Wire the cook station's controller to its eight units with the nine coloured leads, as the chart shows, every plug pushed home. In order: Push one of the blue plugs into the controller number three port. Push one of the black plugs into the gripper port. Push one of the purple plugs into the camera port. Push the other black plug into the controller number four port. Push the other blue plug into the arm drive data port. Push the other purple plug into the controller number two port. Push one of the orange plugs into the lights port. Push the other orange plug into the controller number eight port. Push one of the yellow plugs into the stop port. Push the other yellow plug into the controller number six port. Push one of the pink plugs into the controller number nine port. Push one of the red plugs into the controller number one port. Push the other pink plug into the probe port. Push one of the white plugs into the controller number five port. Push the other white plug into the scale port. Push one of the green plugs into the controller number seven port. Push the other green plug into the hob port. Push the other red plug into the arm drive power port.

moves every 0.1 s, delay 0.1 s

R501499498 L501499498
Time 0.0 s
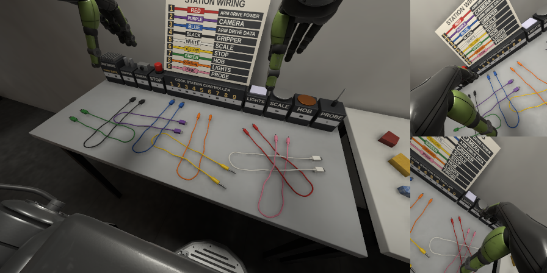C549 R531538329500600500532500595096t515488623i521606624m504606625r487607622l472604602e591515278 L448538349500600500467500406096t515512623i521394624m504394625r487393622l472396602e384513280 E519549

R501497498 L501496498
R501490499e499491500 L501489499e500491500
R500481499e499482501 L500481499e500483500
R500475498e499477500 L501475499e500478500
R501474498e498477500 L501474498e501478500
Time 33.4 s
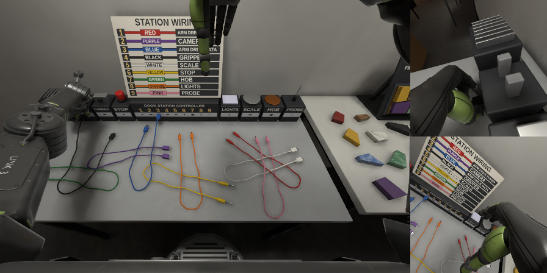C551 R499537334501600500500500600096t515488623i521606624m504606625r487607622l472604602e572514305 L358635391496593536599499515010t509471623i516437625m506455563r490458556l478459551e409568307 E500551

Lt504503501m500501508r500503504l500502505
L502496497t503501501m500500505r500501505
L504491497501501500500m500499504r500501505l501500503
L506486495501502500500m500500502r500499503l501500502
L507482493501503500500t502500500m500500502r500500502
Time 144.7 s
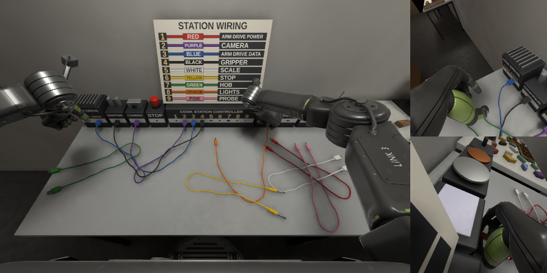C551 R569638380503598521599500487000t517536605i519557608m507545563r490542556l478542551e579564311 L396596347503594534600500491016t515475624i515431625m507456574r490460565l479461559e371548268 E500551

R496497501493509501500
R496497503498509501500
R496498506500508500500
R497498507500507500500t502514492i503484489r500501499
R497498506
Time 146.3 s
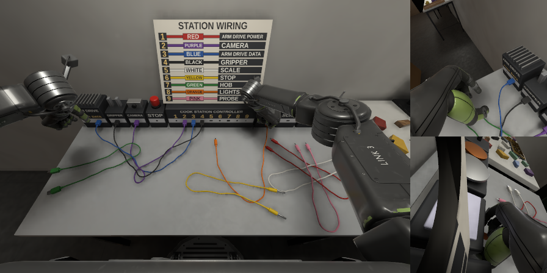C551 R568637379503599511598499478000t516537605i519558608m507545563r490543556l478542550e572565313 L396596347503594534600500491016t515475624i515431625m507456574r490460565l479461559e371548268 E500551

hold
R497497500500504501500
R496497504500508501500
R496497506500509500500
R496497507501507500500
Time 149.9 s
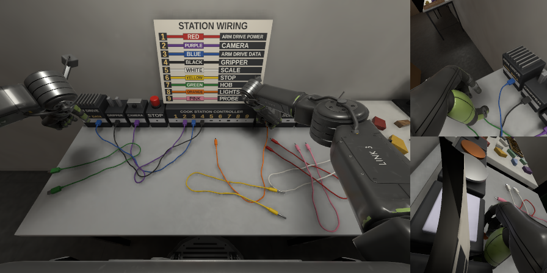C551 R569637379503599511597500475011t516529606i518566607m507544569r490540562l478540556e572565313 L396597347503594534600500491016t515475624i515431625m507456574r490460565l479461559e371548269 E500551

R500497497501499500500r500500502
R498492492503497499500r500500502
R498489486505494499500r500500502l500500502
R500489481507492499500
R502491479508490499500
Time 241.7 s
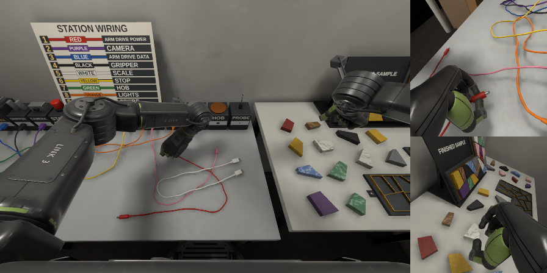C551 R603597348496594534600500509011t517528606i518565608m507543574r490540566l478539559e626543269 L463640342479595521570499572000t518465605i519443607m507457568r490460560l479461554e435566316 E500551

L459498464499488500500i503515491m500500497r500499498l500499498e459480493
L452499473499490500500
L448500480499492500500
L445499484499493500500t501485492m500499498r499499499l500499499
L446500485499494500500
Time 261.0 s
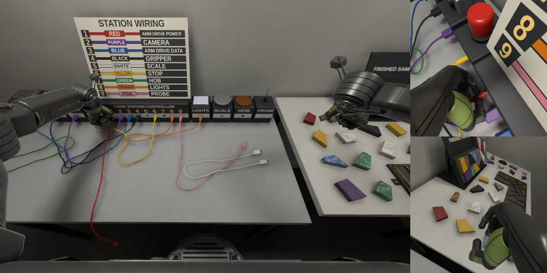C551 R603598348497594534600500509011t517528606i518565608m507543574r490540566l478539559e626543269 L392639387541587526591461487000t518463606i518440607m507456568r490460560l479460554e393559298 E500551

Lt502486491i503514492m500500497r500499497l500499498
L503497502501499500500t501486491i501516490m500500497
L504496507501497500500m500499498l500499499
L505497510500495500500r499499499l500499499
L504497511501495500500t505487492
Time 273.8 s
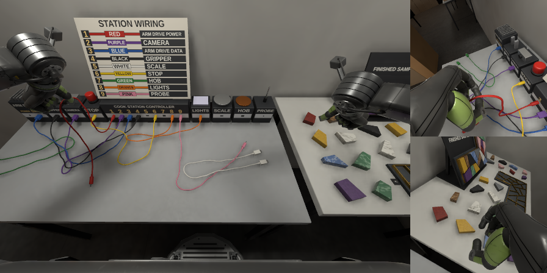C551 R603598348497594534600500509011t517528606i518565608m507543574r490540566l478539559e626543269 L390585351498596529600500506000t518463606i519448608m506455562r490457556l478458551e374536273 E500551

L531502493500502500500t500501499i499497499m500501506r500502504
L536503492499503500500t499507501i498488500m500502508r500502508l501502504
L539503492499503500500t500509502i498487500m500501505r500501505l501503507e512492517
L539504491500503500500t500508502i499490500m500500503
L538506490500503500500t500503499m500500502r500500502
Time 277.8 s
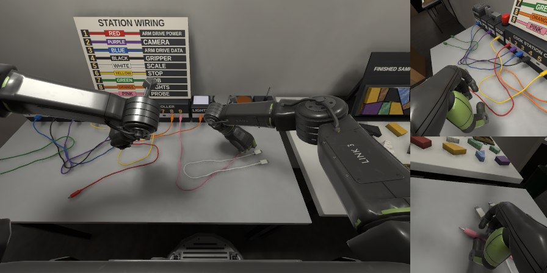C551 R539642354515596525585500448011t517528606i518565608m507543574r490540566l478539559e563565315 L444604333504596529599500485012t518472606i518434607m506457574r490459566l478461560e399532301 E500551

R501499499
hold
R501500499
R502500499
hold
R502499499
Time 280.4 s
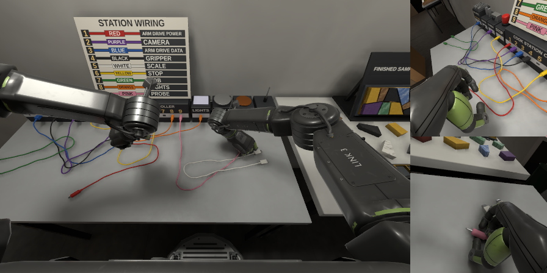C551 R542650356516595525585500447010t518529606i518565608m507543574r490540566l478539559e562569314 L444604334504596529599500485012t518472606i518434607m506457574r490459566l478461560e399532301 E500551

R501498499500501500500
Ri501495500
Ri500495500
Rt500501500i500495500
R501498499t500497500i499500500
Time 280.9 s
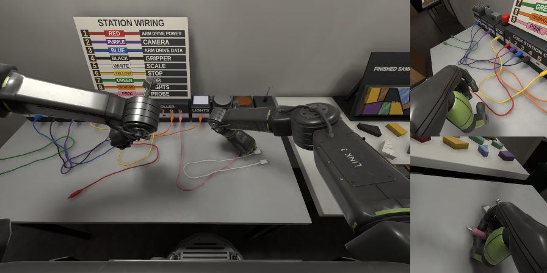C551 R542649356516595525584500446002t518533606i518559608m507543574r490540566l478539559e562569314 L444604334504596529599500485012t518472606i518434607m506457574r490459566l478461560e399532301 E500551

R501496499t500504497i501495497m500500499r500500498l501500499
R501493499t501512494i502490493m500500497r500500497l501500497
R502483500500499500500t502515492i503486491r500500497
R505473501500496500500m500500497r500500497l501500497
R515467506499489501500t502515493i503485492m500500497r500500497
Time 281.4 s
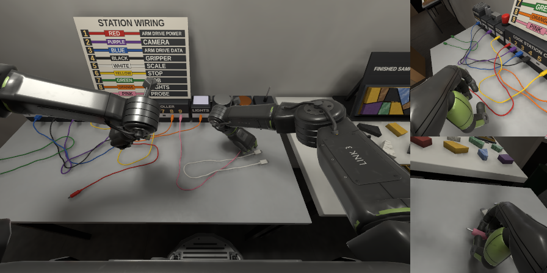C551 R543644356516595525585500447000t518535605i519556606m507543571r490540563l479539557e563567314 L444604334504596529599500485012t518472606i518434607m506457574r490459566l478461560e399532300 E500551

R526468510499481501500m500500497r500500497l500500498
R534479513498477501500m500500497r500500497l500500498
R536492515498475501500m500500497l500500498
R537502518498476500500m500500497r500501497l500501498
R536508519499479500500
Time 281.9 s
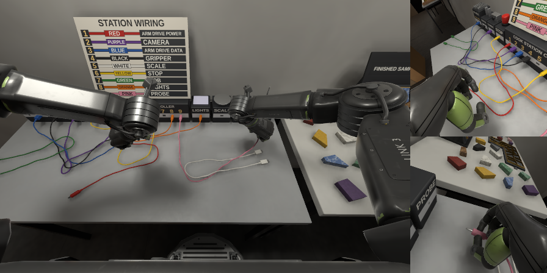C551 R558634364504596526598500483000t518535606i519556607m507543566r490540559l479540553e580555312 L444604334504596529599500485012t518472606i518434607m506457574r490459566l478461560e399532301 E500551

R529509517499487500500m500501498l500501498
R520507514500495500500
R510504508r499501499l500501499
Rm500501499
hold
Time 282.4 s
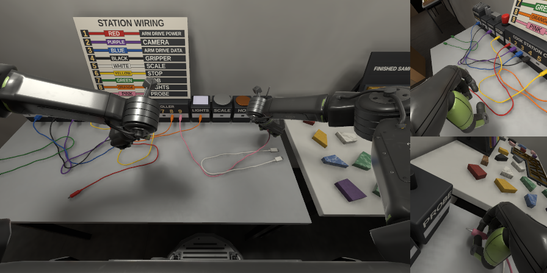C551 R569638371500597525600500499000t518535606i519556607m507544564r490541557l478541551e587555309 L444604334504596529599500485012t518472606i518434607m506457574r490459566l478461560e399532301 E500551

Rr500502499
hold
L500499499
R499499499
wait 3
R500499504
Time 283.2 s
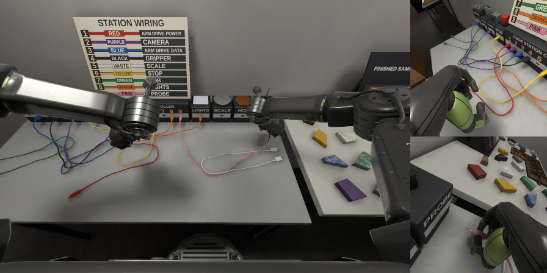C551 R568638371500597525600500499001t518535606i519556607m507545563r490543556l478542551e587555309 L444604334504596529599500485012t518472606i518434607m506457574r490459566l478461560e399532301 E500551

R500499510
R500499514500499500500
R500499517
R501499517
R501499516
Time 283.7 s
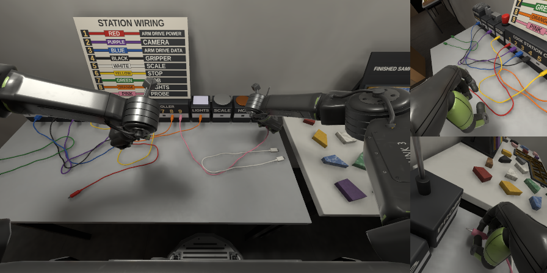C551 R568639377500597525600500499001t518535606i519556607m507545563r490543556l478542551e583557311 L444604334504596529599500485012t518472606i518434607m506457574r490459566l478461560e399532301 E500551

R501499514
R500499510
R500499507
R500498505
R500498503
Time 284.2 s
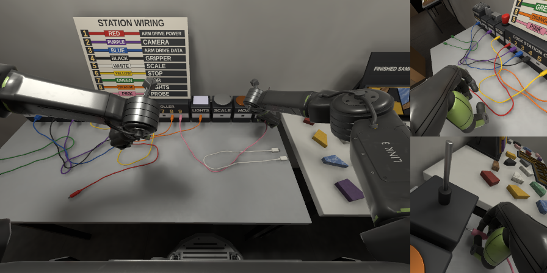C551 R569639384500597525600500499001t518535606i519556607m507545563r490543556l478542551e578559312 L444604333504596529599500485012t518472606i518434607m506457574r490459566l478461560e399532300 E500551

R500499503
hold
hold
hold
R500499504500503500500
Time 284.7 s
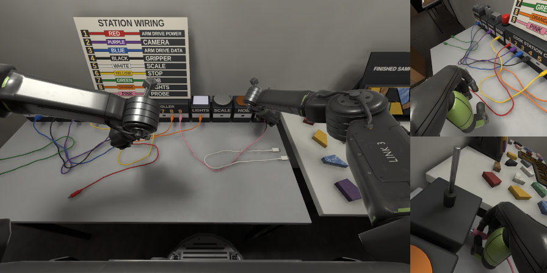C551 R569639386500597526600500499000t518535606i519556607m507545563r490543556l478542551e577560313 L444604334504596529599500485012t518472606i518434607m506457574r490459566l478461560e399532301 E500551

R500499507500505500500
R499499509500506500500
R499498510500505500500
R500498511500503500500
R500499511500503500500
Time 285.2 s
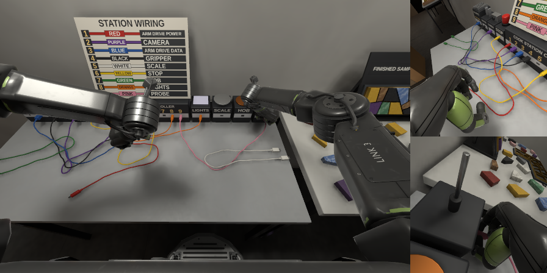C551 R569639389502597525600500492000t516535605i519556607m507545563r490543556l478542551e570563315 L444604334504596529599500485012t518472606i518434607m506457574r490459566l478461560e399532301 E500551

hold
R500499506501500500500
R501499501501496500500
R501499496501492500500
R501499496500494500500
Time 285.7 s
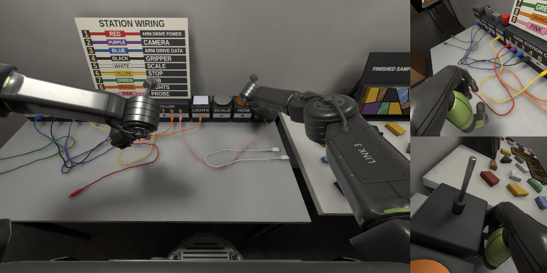C551 R569639391502597525600500491000t514536605i519556608m507545563r490543556l478542551e569563315 L444604334504596529599500485012t518472606i518434607m506457574r490459566l478461560e399533302 E500551

hold
hold
R500498498
hold
Rt503515491
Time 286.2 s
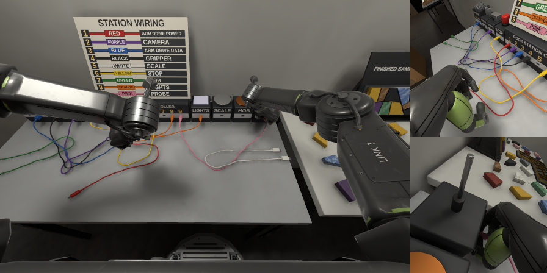C551 R569639389501597525600500496000t516535605i519556608m507545563r490543556l478542551e573561314 L444604334504596529599500485012t518472606i518434607m506457574r490459566l478461560e399532301 E500551

hold
Rt502513493i502487492
Rt501505497i501494497
Rt500499500i499500500
Rt500497501i498502500
Rt500495501i499504499
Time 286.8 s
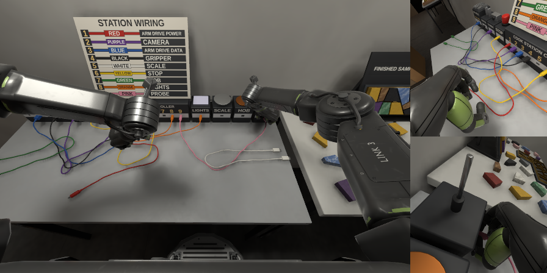C551 R569638389501597525600500496002t516534606i519558608m507545563r490543556l478542551e573561314 L444604333504596529599500485012t518472606i518434607m506457574r490459566l478461560e399532300 E500551

Rt500493500i499508499m500499504r500499504l500499503
Rt501494501i499508500m500499506
Rt501499500i499504500m500500506r500498507l501498506
Rt501501500m499500506
R500492496m499499505r500501503l500500503
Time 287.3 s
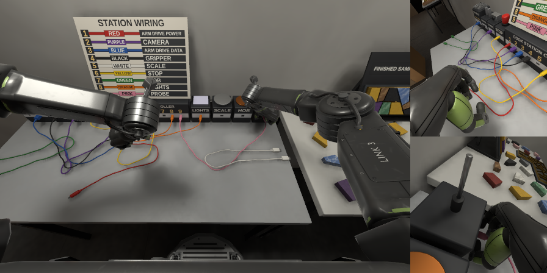C551 R569639389501597525600500496012t517528607i517566608m507544569r490541562l479540556e573561314 L444604333504596529599500485012t518472606i518434607m506457574r490459566l478461560e399532300 E500551

R500482492m500499504r500500502l500500502
R501474486m500500502r500500502
R501472479r500499502
R501476479l501500501
R501483482
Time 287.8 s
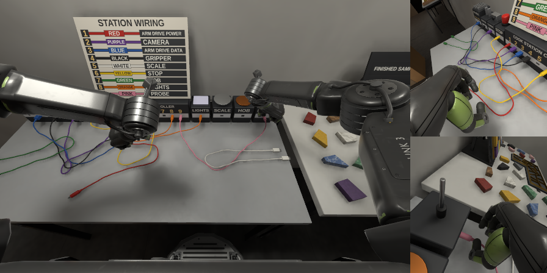C551 R569628382501597526600500496011t517528606i517566608m506543574r490541565l478539559e581553312 L444604333504596529599500485012t518472606i518434607m506457574r490459566l478461560e399532300 E500551

R500491489
hold
R500499499
hold
hold
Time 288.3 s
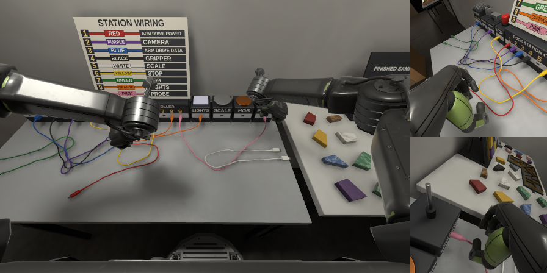C551 R569625379501597525600500496011t517528606i517566608m506543574r490541566l479539559e585550310 L444604334504596529599500485012t518472606i518434607m506457574r490459566l478461560e399532300 E500551

Rt500498503i499502505
Rt501490512i498513514
Rt502478517i497528516
Rt499468513i499530510
Rt498472505i500523502
Rt498483500i501511499
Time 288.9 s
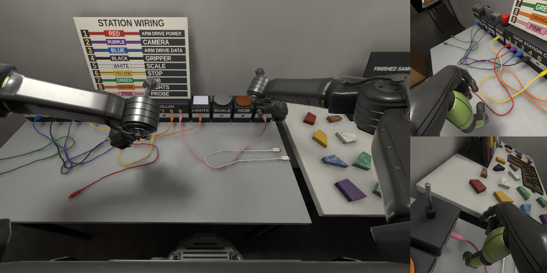C551 R569625379501597525600500496055t517500625i514598625m506544574r490541566l479539559e585550310 L444604334504596529599500485012t518472606i518434607m506457574r490459566l478461560e399532301 E500551

Rt499493499i501505499
Rt499497499
Rt499505501i500497501
R500499497501504500500t499512501i499489502
R500500494501509500500t500515501i500489502
R500501492501514500500t500512500i500487500
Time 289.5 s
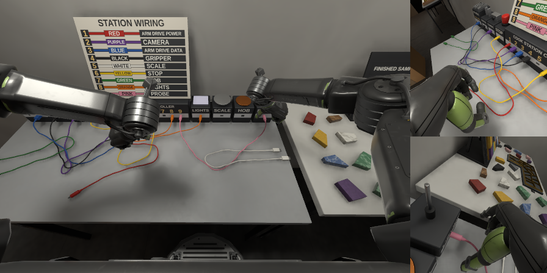C551 R569625378502597526600500494062t515495625i515601625m506544574r490541566l479539559e585550310 L444604334504596529599500485012t518472606i518434607m506457574r490459566l478461560e399532301 E500551

R499502491502517500500t500510500i500490500
R499503490503518499500t500512500i500491500
R500502489502519499500t500512500i500489500
R499502489502519499500t500510500i500490500
R499502490502519499500t500509500i500489500
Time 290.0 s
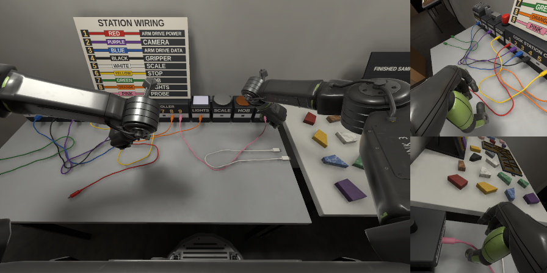C551 R569627374511596527593500463033t515514625i515582626m506544574r490541566l479539559e580553312 L444604334504596529599500485012t518472606i518434607m506457574r490459566l478461560e399532301 E500551

R500502490502519499500t500504500i500496500
R500503490502519499500t500505499i500491499m500500499
R500503490502519498500t500501500i500496500m500500501
R499502490502519498500t500505499i500493499m501500500
R499502490501519498500t501515496i502485496m500500498r500500498l500500498
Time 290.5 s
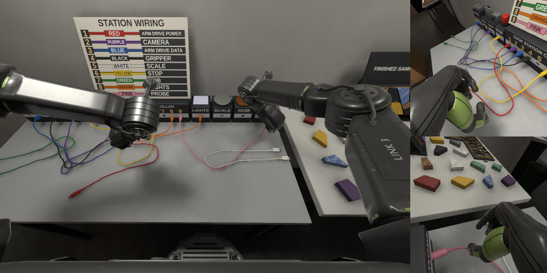C551 R569628369523594525574500433018t515524624i515570625m506543574r490541566l479539559e575558314 L444604334504596529599500485012t518472606i518434607m506457574r490459566l478461560e399532301 E500551

R499502490501519499500t500501500i500497500m500501500r500499500l500499500
R500502490501519499500i499504501m500500501r500500501l500500501
R500503490501519498500m500500502
R500502491501518497500
R500502490501518498500
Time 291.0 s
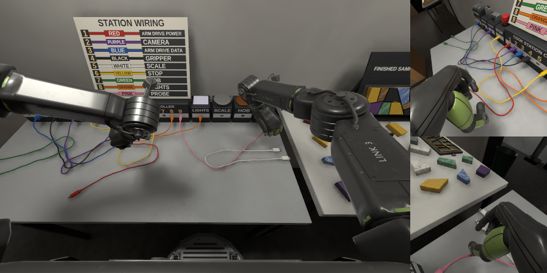C551 R569630364533593517545500411014t515526624i515567625m507544574r490540566l479539560e569562314 L444604334504596529599500485012t518472606i518434607m506457574r490459566l478461560e399532301 E500551

R500503490501519498500i500501500
R501504489501519498500
R500507485501519498500
R501510482500518498500
R501512482500514499500
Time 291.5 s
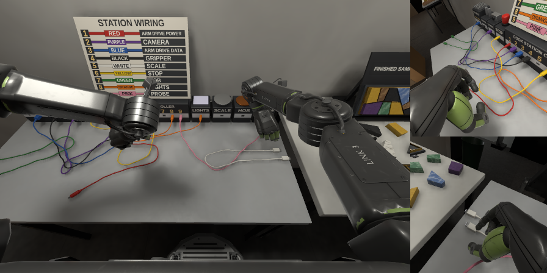C551 R569633358541591505512500401016t515525624i515568625m506544575r490541566l479539560e565567314 L444604333504596529599500485012t518472606i518434607m506457574r490459566l478461560e399532300 E500551

R501511484500509500500
R501507489500504500500
hold
hold
R503501497
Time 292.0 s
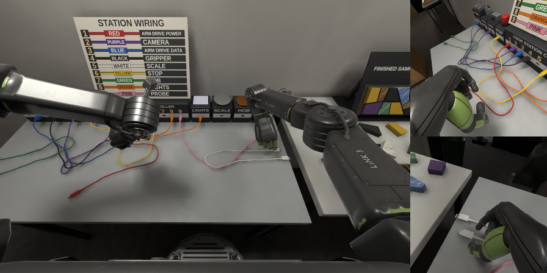C551 R570638352543590498497500400016t515525624i515568625m506544575r490541566l479539560e569570313 L444604334504596529599500485012t518472606i518434607m506457574r490459566l478461560e399532301 E500551

R506504494500498500500
R509507492
R510508492500498500500
R507510494
R503511497500499501500
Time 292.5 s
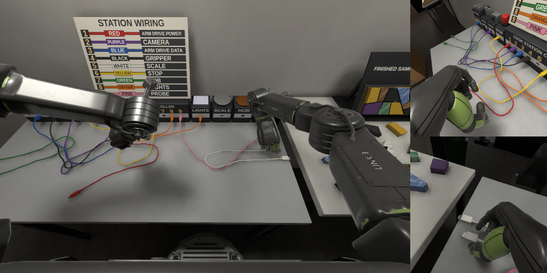C551 R573641350543590499499500400016t515525624i515568625m506544575r490541566l479539560e573571312 L444604334504596529599500485012t518472606i518434607m506457574r490459566l478461560e399532301 E500551

R500509498
R500505499
hold
R501501498
hold
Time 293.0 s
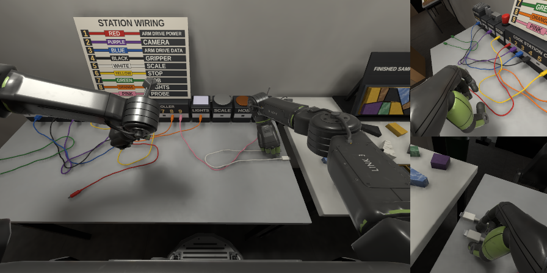C551 R574645350542591500500500400015t516526624i515568625m506544575r490541566l479539560e573573311 L444604334504596529599500485012t518472606i518434607m506457574r490459566l478461560e399532301 E500551

hold
R501499498t499504500i500496500
R501497498
Rt499505500i500495500
Rt500504500i500495500
Rt500504500i500495500
